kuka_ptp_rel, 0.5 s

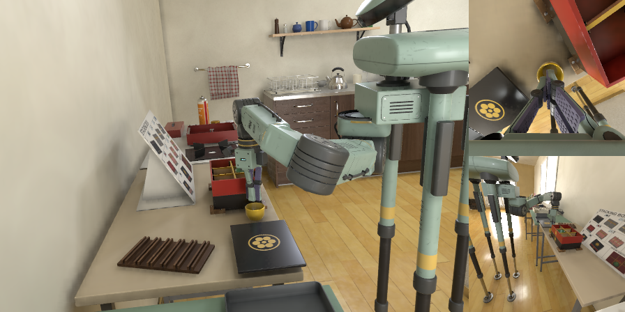R joints -66 100 69 137 -112 -96 134, 529 -25 874, 0 0 -100, -46 -89 0, 0. Torso joints 574. Base. Camera 506 981 1290, 6 -96 -28, -100 -5 -7

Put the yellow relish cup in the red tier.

PTP_REL {A1 -0.16, A2 -2.33, A3 4.11, A4 1.90, A5 4.46, A6 1.44, A7 -0.55}
